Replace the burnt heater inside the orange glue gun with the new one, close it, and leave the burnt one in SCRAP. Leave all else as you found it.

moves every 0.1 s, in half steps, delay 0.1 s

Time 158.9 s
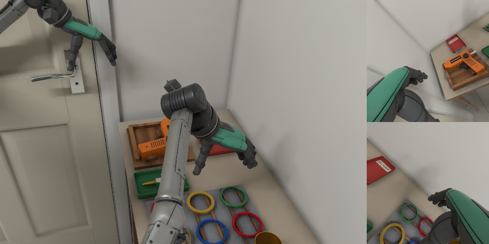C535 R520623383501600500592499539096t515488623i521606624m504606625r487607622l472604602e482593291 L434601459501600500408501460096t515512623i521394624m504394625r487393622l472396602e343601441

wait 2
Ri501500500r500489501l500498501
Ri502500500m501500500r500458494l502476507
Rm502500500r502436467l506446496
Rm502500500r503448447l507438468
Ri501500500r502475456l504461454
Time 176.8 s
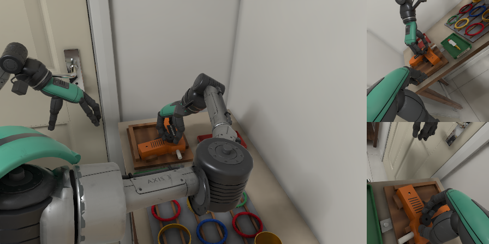C535 R491648438501600499424501565022t516528624i524564625m506565625r490543556l478542551e512594344 L425631428500600500403500474096t515512623i521394624m504394625r487393622l472396602e342640412

R498502496502596499500t500496500i500504500m500504500e522470452
R499502498499590498500i500504500m500504500e512478470
R498502501499588498500t500498500i500504500m500503500e503512483
R498504501499592498500i500502500m500501500e495544498
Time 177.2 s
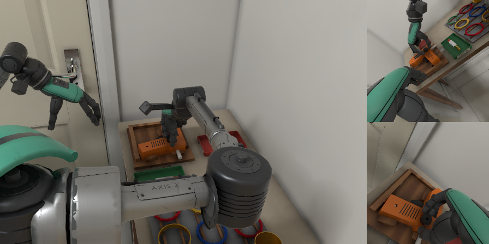C535 R490647437500600500478500598029t516524624i524567625m506569625r490543556l478542551e517589333 L425631428500600500403500474096t515512623i521394624m504394625r487393622l472396602e342640412

R501504502499602498500
R503502501499610498500m500499500
R503502501498614496500
R501502502498614496500t499504500i500499501m500498501r500498510l501498508
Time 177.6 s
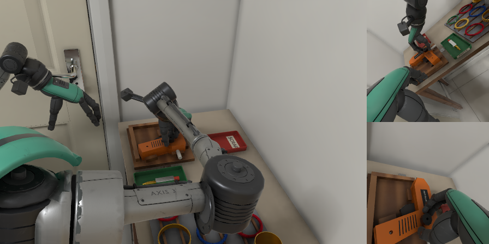C535 R490647438499600501547500589030t516524624i524568625m506569625r490543556l478542551e515596336 L425631428500600500403500474096t515512623i521394624m504394625r487393622l472396602e342640412

R499502503498616496500t499505500i499497501m500496501
R498500501498608496500i499496500
R499500498496588497500t500504499i499498499m500498499
R499500498496556497500t502524492i499488496m499489495r500500499l500500499
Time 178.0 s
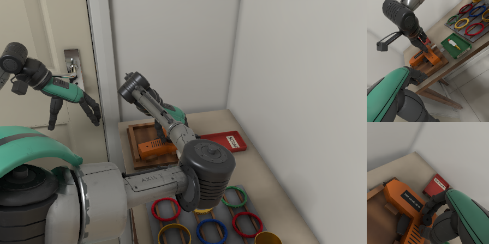C535 R490647438500600501596500527022t515528624i523565625m506566625r490541566l479539559e504601354 L425631428500600500403500474096t515512623i521394624m504394625r487393622l472396602e342640412

R499500498497508499500t503527490i499488496m499488494r500500497l500500497e494496510
R501500497498462501500t504530487i498485495m499486494l501500497
R503500496499422503500t503527489i498487496r500500497
R503502496499398503500t502525490m500487495r500500497l501501498e552482422
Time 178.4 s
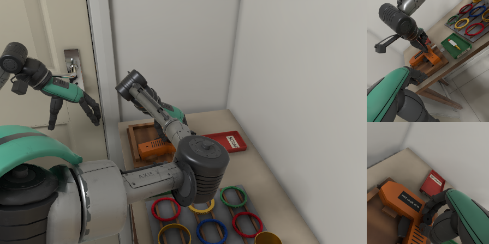C535 R490648438500600500590500543016t517532623i524562624m505564624r490541562l479539556e507600351 L425631428500600500403500474096t515512623i521394624m504394625r487393622l472396602e342640412

R503502496499388503500t501523491i498489497m500488496l500500498
R503502496499386503500t500520493i498491498m501491497r500500497l500500498
R504502498499384503500t498512496i498495498m501495498l500500498
R504502498502386504500t497504499i499499500m501499500r500501497l500501498e523482451
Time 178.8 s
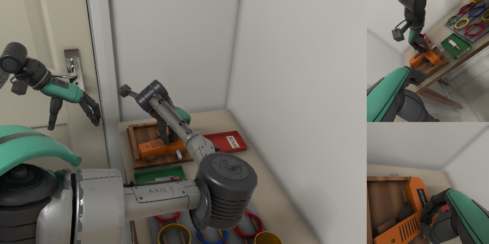C535 R490647438500600499544500590017t517532624i524563625m506564624r490540560l479540554e513597339 L425631428500600500403500474096t515512623i521394624m504394625r487393622l472396602e342640412

R502502499502394504500t497502499i499499500l500501498e516476473
R503502501502400504500t498505499i500498500
R503502501502404504500t498510497i499495498m500496498r499501499l500501499
R503502501502404504500t499513496i499494498m500495498
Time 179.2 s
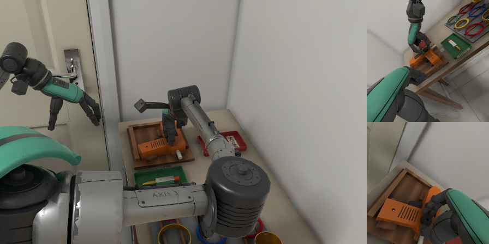C535 R490647438501600500473501596020t516529624i523563625m506565625r490541557l479541552e517594333 L425631428500600500403500474096t515512623i521394624m504394625r487393622l472396602e342640412

R503500501501400502500r499501499l500501499
R502498504501392502500t499516495i499493498m500493498r500501499
R502498504502398504500t499520493i499490497m500491497
R500496504502416504500e459496577
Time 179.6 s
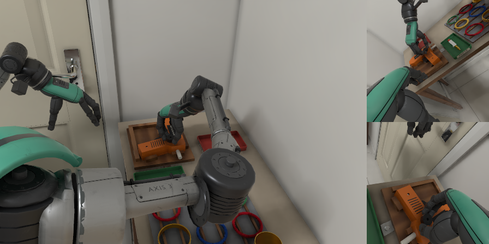C535 R491648437501600500414501550018t516531624i524563625m506564625r490543556l478542551e511598345 L425631428500600500403500474096t515512623i521394624m504394625r487393622l472396602e342640412

R499496503502452504500t499511497i499495499m500495498
R499498503501502502500t500501500i499500500m500499500
R499500503500548500500t500499500i499502500m500501500
R501500502499584498500t500499500i500502500m500502500
